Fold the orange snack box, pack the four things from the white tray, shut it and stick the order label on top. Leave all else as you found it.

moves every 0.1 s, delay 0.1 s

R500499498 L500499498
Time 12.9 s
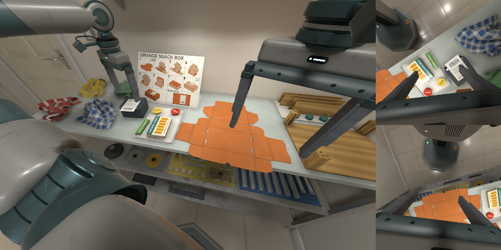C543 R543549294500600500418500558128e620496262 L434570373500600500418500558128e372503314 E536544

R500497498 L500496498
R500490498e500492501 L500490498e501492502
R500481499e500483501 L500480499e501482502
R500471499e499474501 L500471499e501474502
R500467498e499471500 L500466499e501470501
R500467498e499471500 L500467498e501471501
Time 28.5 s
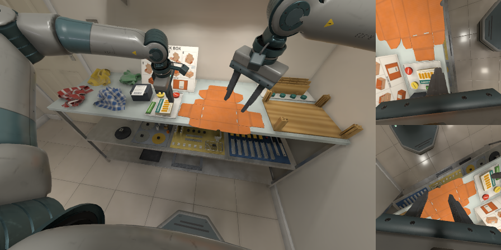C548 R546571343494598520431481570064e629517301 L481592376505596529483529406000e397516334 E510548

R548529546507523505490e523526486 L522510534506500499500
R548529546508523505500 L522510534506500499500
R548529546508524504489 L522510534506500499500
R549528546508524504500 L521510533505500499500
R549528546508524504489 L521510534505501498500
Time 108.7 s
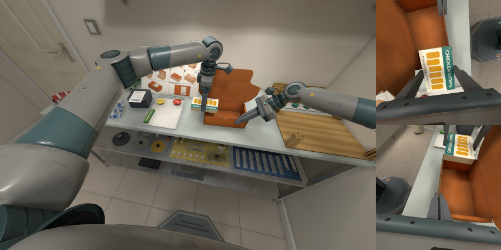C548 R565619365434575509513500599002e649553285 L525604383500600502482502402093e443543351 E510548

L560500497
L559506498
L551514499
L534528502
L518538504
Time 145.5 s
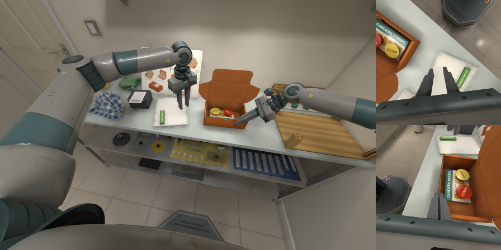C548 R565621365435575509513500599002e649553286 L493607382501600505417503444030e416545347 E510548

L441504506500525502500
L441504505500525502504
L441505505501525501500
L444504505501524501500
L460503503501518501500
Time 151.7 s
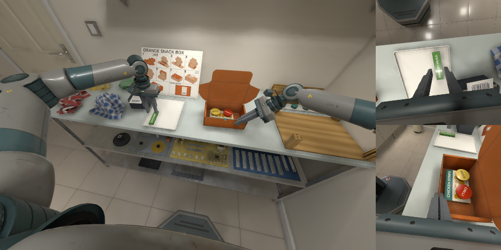C548 R565622365435575509513500599002e649554286 L449621385501600505401500514038e380552330 E510548

L500523499
L500512499
hold
hold
hold
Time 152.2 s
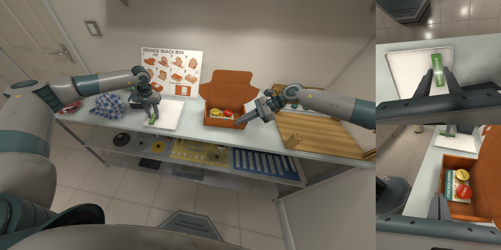C548 R565622365435575509513500599002e649554286 L449631385501600505401500513038e381557330 E510548

L500499499500500500462
hold
hold
hold
L500493499
L500482499
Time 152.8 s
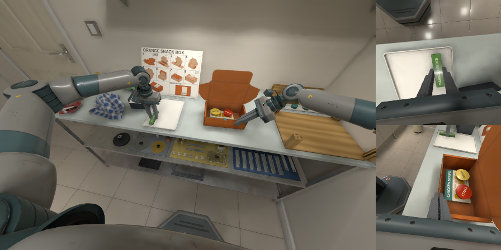C548 R565622365435575509513500599002e649554286 L449631385501600505401500513027e381557330 E510548

L500471499
L501464499e501481502
L501468499
L500479499
hold
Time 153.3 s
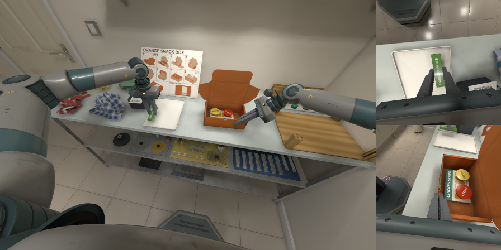C548 R565621365435575509513500599002e649554286 L449621385501600505401500513026e380552330 E510548

hold
hold
hold
L517484498500492500500
L532471496500484500500
L544465494500478500500
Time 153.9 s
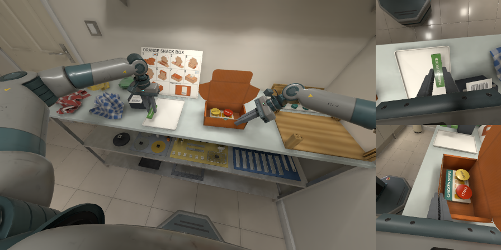C548 R565621365435575509513500599002e649554286 L450618385501600505401501511026e381550330 E510548

L547470494500476500500
L545481493499475499500
L544489493499474499500
L542494493499474499500
L541497494500474499500
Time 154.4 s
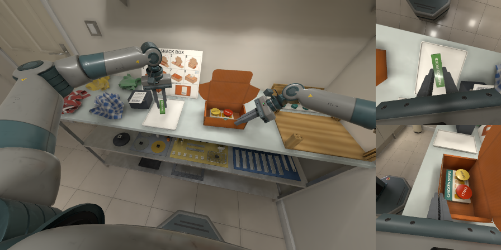C548 R565621365435575509513500599002e649554286 L467608383500600504402501479026e393545338 E510548

L540498494500474499500
L540498494500474499500
L540498493500474498500
L540498493500474498500
L540498493500474499500
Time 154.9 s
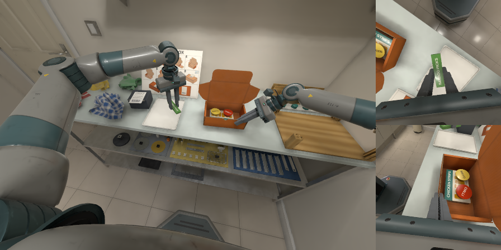C548 R565621365435575509513500599002e649554286 L483607381500600504416502446026e406545344 E510548

L540498494499474499500
L540498493499474499500e538498510
L540498493500474499500e535498508
L539499493500474499500e536496507
L539499493500474499500e536497506
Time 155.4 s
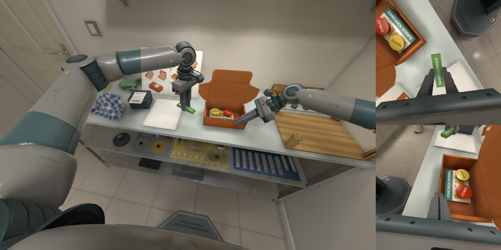C548 R565622365435575509513500599002e649554286 L499607378500600503441502419026e420545348 E510548

L540498494500474499500e537498505
L541498494500475498500
L544498494500476498500
L548499494500478499500
L555499495500484499500
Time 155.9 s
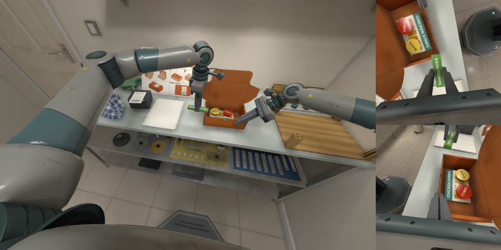C548 R565621365435575509513500599002e649554286 L516606376500600502473502404026e434543350 E510548

L560500496
L565501497
L564504497
L552516500
L537528502
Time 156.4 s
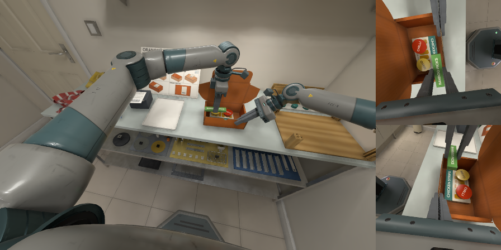C548 R565621365435575509513500599002e649554286 L539606375500600501487501401026e458543350 E510548

L519537504
L508540504
L502536503
L500531501
L499521500
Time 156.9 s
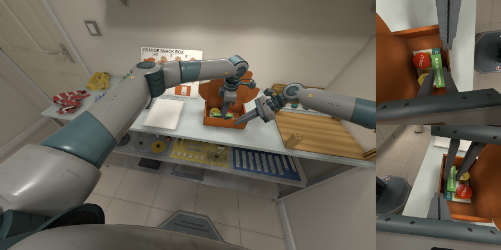C548 R565621365435575509513500599002e649553286 L549619377500600502487502401026e468550348 E510548

hold
hold
hold
L499501500500500500510
L499501500500500500506
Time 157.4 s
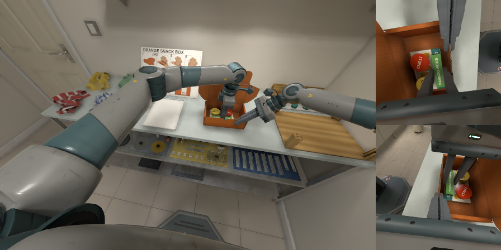C548 R565621365435575509513500599002e648554286 L549624377500600502487502401026e468553348 E510548

hold
L499501499500500499500
hold
hold
L499495499
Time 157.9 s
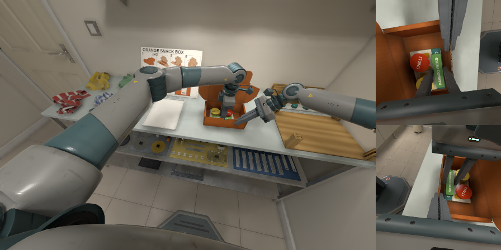C548 R565621365435575509513500599002e649553286 L549625377500600502487502401032e468554348 E510548

L499477499
L498456499
L493444500500500498500
L484445503499500495500
L468457511498500491500
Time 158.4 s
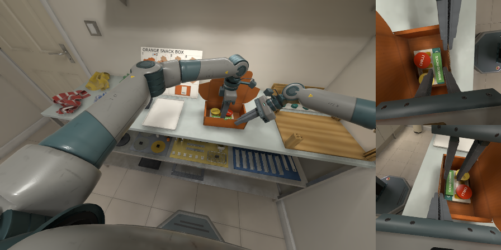C548 R565621365435575509513500599002e648553286 L549615377501600502487502401032e467548348 E510548

L454470518497500487500
L445479523496500484500
L441484525496500483500
L440484525496500482500
L440484526497500482503
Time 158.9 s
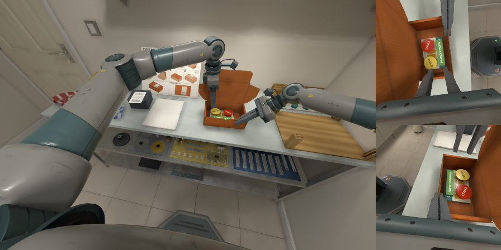C548 R565621365435575509513500599002e649554286 L532602383517598499487501401032e443546351 E510548

L441485527497500482500
L445486531497500482500
L456491539496500480500
L471497547497500479500
L496505541497500482500
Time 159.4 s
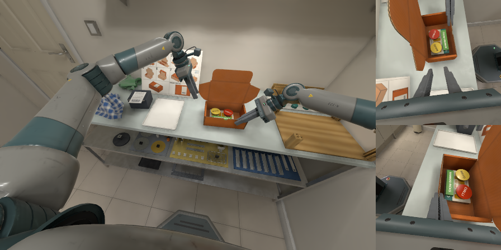C548 R565621365435575509513500599002e649554286 L511597395542591495487500401035e417552347 E510548

L520511529499500487500
L543515512
L557518500
L565519493
L564518491
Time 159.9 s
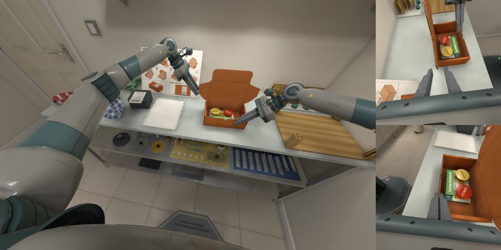C548 R565621365435575509513500599002e649553286 L517601406557582492486500401035e423559348 E510548

L547513492
L526507495
hold
hold
hold
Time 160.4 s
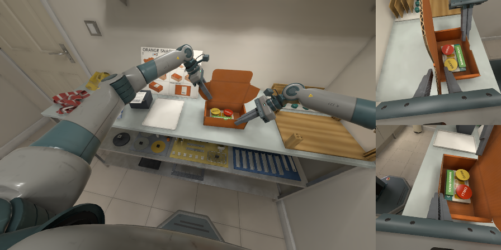C548 R565621365435575509513500599002e649553286 L534606404556582492487500401035e436561350 E510548

L500499499500500499465
hold
hold
L499499499500500500500
hold
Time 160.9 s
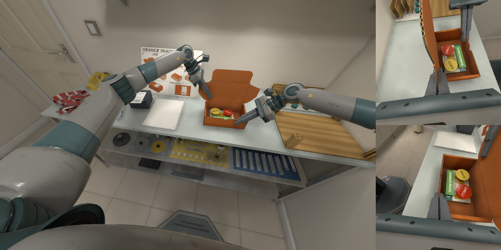C548 R565621365435575509513500599002e649553286 L535606404557582492487500401003e436561350 E510548

hold
hold
hold
L498499499
hold
hold
R499501499500500501518 L498499500
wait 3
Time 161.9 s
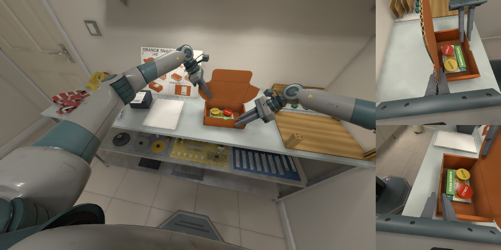C548 R565622365434575508513500599020e649554286 L534606404557582492487500401003e435561350 E510548

R505491498
R515480497
R522466498502500499497
R521456502505501497500
R514447508510501494495
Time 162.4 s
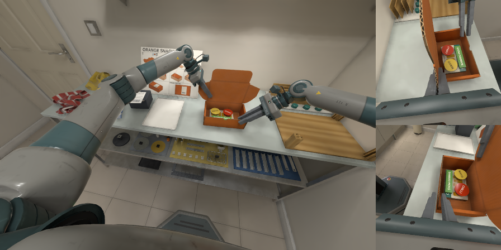C548 R569615365434575509513499599017e650552283 L534606404557582492487500401003e435561349 E510548

R505440515515501492500e503466494
R498433521519501490496
R495430524521501489500
R494428525522502489493
R494428525522502489500
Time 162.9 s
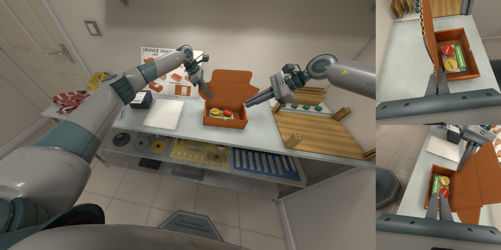C548 R571591372443578527514476596000e652540280 L534606404557582492487500401003e435562350 E510548

R493430529522502490500
R490435536521502491500e487469511
R487441544521502492500
R484446551520502493500
R482456555518502495500
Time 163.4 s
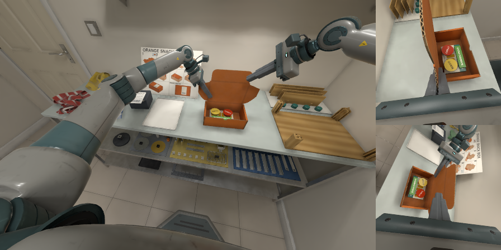C548 R568566386454573551511448584000e649527282 L534606404557582492487500401003e435562350 E510548

R482471557515501496500
R482493555511501498500
R483515550507501499500e472510536
R483532541
R482541530
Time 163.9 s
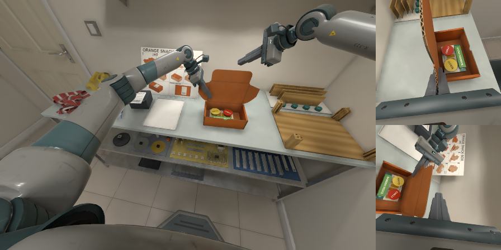C548 R561560408458565563510434575000e639524294 L534606404557582492487500401003e436562349 E510548

R484538511
R487523488
R490509469
R492502459
R493505456e517498481
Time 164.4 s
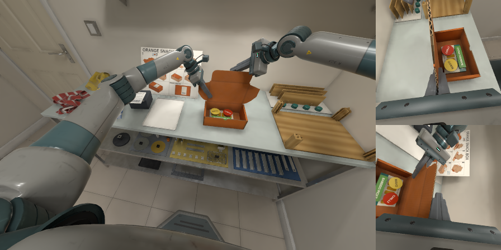C548 R556570408458564564510433574000e636528298 L534606404557582493486501401003e435562349 E510548

R492511456e516500482
R494520461
R495529469
R497536481
R499544492
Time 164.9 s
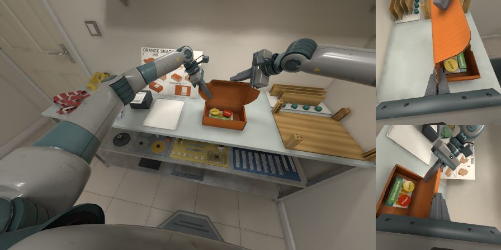C548 R554576394458563565510432573000e643529291 L535607404557582493485503401003e435562350 E510548

R500541500
R500530501
R502520492494500499500e499503502
R507518476488501499500e502494496
R515518464482502499500
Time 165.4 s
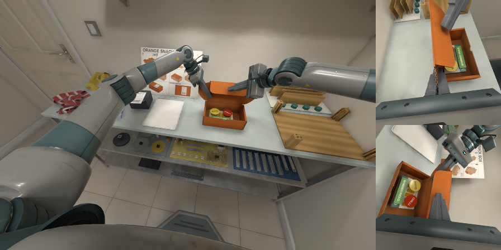C548 R554587392458565563510434574000e644535291 L534607404557582492486500401003e436562350 E510548

R524516459479502499500
R535511463478502499510
R547505472478501499500
R556499480479501499509
R561496484479501499500
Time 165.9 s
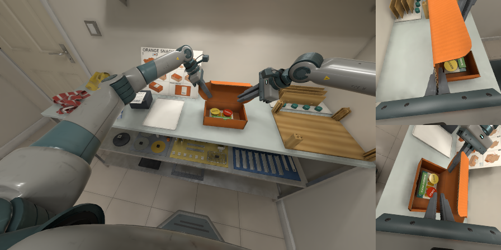C548 R567592379461580545512456589016e648532285 L534606404557582492487500401003e435562350 E510548

R562496489480501499507e502496496
R560496496480501499500
R556498509481501499506
R552499523482501499500
R546501532484500499506
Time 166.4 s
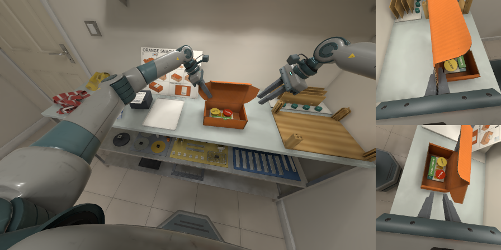C548 R591592378462590522513482597028e649531283 L534606404557582492487500401003e435562350 E510548

R540501534486500499500
R535501532488500499500
R525501523492501499500
hold
hold
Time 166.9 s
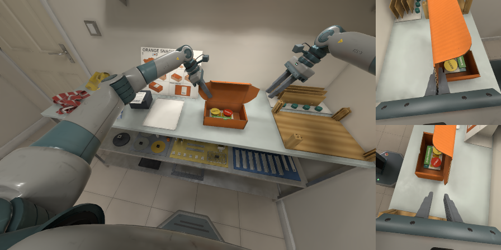C548 R606592390462592505513499599034e635533299 L534606404557582492487500401003e435561349 E510548

hold
R500499500500500499500
hold
hold
hold
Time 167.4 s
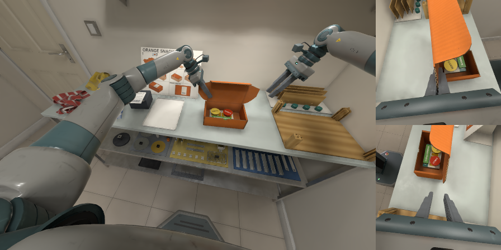C548 R607592391463593505513500599034e633533302 L534606404557582492487500401003e435562349 E510548

R491504506
R482508513
R473510514
R468510511
R468508506
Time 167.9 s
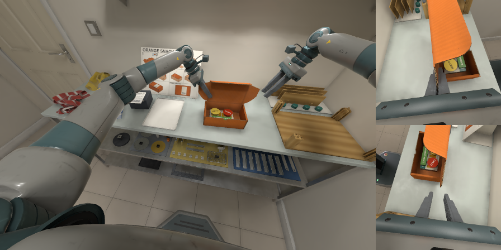C548 R602595395463593505513500599034e630534305 L534606404557582492487500401003e435562349 E510548

R469508504
R478505502
R486503501
hold
hold
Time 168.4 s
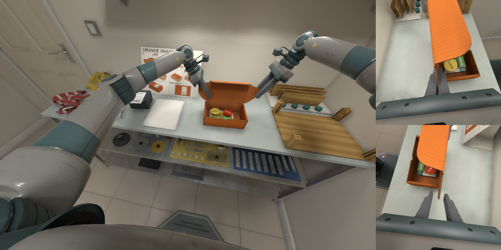C548 R593598396463593505513500599034e627535307 L534606404557582492487500401003e435562349 E510548

hold
R499498498500500500465
hold
hold
hold
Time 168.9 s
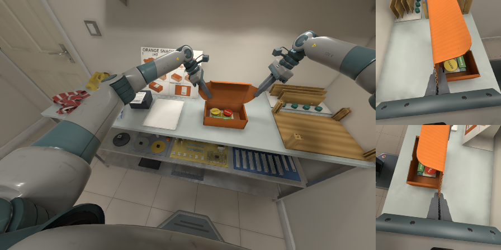C548 R593598396463593505513500599002e627535307 L534606404557582492487500401003e435562349 E510548

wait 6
L499499499500500500514
hold
hold
L499498498
R498498498 L493495499501500502500
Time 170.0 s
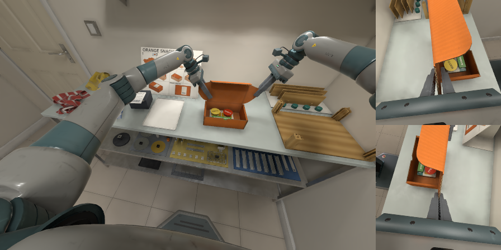C548 R593598396463593505513500599002e627535307 L534606404557582492487500401017e435562349 E510548

L483490501501500506500
L473486502502500510500
L467483503502500512500
R499498499 L464481504502499513500
L463481504502499514500
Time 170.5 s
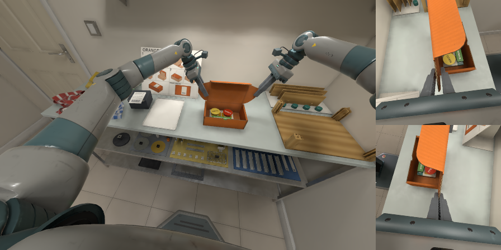C548 R593598396463593505513500599002e627535307 L527603405549587494487500401017e433557350 E510548

L469484503501500512500
L480489501
hold
hold
hold
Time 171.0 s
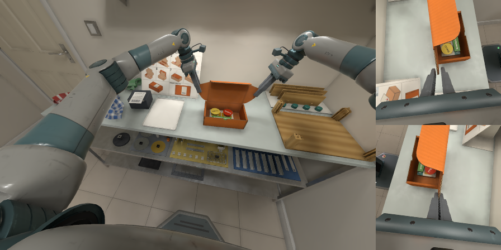C548 R593598396463593505513500599002e627535307 L517598406538593495487500401017e432549350 E510548

hold
L499499499500500500484
hold
hold
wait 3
R498499495500508500500 L499499495501492500500
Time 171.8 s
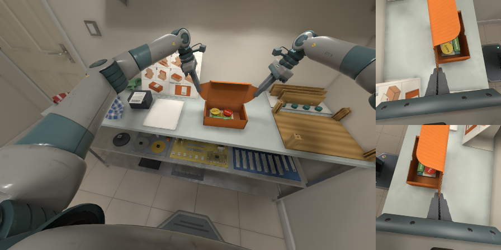C548 R593598396463593505513500599002e627535307 L517598406537593495487500401002e432549350 E510548

R497499491501516500500e517493485 L500500491501484500500
R495499488501522500500 L500500488501477500500
R495499487501524500500 L500500486501475500500
R494499487501525500500 L501500486501475499500
R493499488501526500500 L501500487501475500500
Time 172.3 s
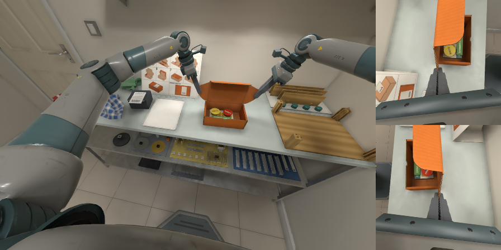C548 R592598394465593515536499593002e634532301 L517598403538593505511501401002e426549349 E510548

R492499488501526501500 L503500487501475499500
R492499489500526501500 L504500488500474499500
R491499490500525501500 L505500488500474499500
R491499490500525501500 L505500488500474499500
R490500491501525501500 L505500489501475499500
